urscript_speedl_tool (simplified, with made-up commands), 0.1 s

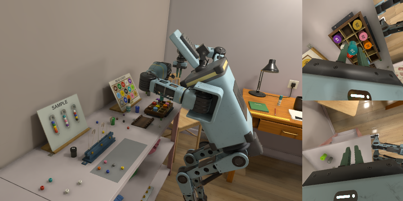R 273 495 1801, 0 100 1, 92 1 -39, 13. L 130 570 1519, 0 100 0, 38 0 -92, 28. Base. Camera 677, 3 38 93, 100 -8 0

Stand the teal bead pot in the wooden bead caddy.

right: speedl(in_tool([0.000, 0.000, 0.000, 0.00, 0.00, 0.00]), a=5)
right: rq_move(225)
left: speedl(in_tool([0.002, 0.001, 0.047, 0.00, 0.00, 0.18]), a=5)
left: rq_move(203)
set_base([0.000, 0.000, 0.00])
